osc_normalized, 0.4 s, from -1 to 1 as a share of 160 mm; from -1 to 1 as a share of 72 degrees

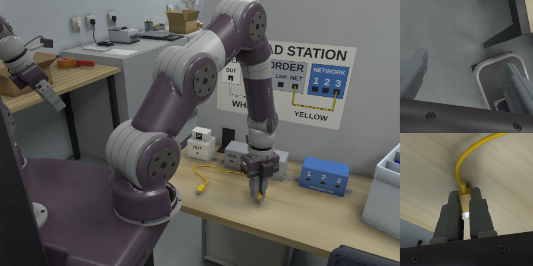R 376 -368 35, -3 -3 -100, 62 -79 1, 14. L 311 227 272, 40 -18 -90, -51 -86 -5, 94. Base. Camera -370 -427 588, 86 27 -44, 30 -95 0

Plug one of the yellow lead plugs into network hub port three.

[0.040, -0.316, 0.030, -0.044, -0.047, 0.492, 0.99, 0.000, 0.000, 0.000, 0.000, 0.000, 0.000, -1.00, 0.000, 0.000, 0.000]
